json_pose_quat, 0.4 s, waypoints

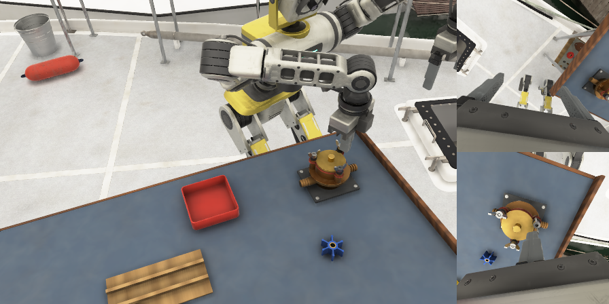R 436 -165 958, 0 0 -100, -22 98 0, 0. L 459 132 1041, 0 0 -100, 0 -100 0, 110. Base. Camera 857 -721 1642, -61 34 -72, 55 83 -8
{"right": {"position": [0.436, -0.165, 0.958], "rotation": [0.001, 0.110, -0.994, -0.001], "gripper": 0.000}, "left": {"position": [0.459, 0.132, 1.041], "rotation": [0.000, -1.000, 0.000, 0.000], "gripper": 0.110}, "base": [0.000, 0.000, 0.000]}

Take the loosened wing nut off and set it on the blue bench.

{"right": {"position": [0.421, -0.160, 0.970], "rotation": [-0.005, 0.108, -0.994, 0.001], "gripper": 0.028}}
